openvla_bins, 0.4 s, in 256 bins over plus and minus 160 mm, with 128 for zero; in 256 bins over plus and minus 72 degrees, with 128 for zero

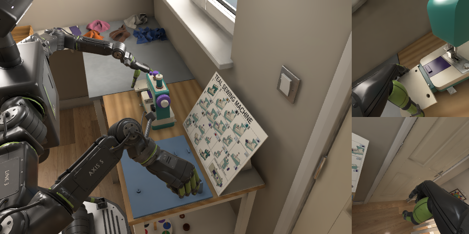R 21 188 769, 18 78 59, 94 5 -35, 23, tips 15 20 124, 15 73 125, 7 44 74, -10 40 66, -22 39 59. L -165 -173 1557, 4 83 56, -95 21 -24, 96, tips 15 16 122, 21 -107 124, 4 -105 126, -13 -105 121, -28 -99 105. Base. Camera 930, -1 -77 -64

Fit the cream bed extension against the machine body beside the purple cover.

128 128 128 128 128 128 62 128 128 128 128 128 128 128 128 128 128 128 128 128 128 128 133 126 125 131 128 129 244 128 129 127 128 128 128 128 129 128 128 128 128 128 128 128 128 128 128
